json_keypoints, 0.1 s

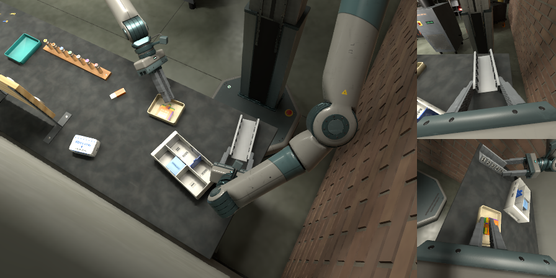R 422 -188 897, 37 59 -72, 87 6 50, 15. L 486 145 871, -76 -17 -63, -22 98 0, 69. Camera 799 272 1824, -30 -24 -92, -49 87 -7
{"right": {"points": [377.5, -258.8, 982.8, 406.8, -189.3, 887.9, 437.0, -187.1, 905.2]}, "left": {"points": [576.8, 166.2, 946.1, 476.0, 188.9, 870.5, 495.7, 102.0, 870.7]}}

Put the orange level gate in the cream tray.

{"right": {"points": [379.2, -259.1, 997.9, 406.4, -189.7, 902.3, 436.9, -187.4, 919.0]}, "left": {"points": [576.8, 166.4, 946.2, 473.5, 200.3, 870.6, 498.2, 91.0, 870.9]}}
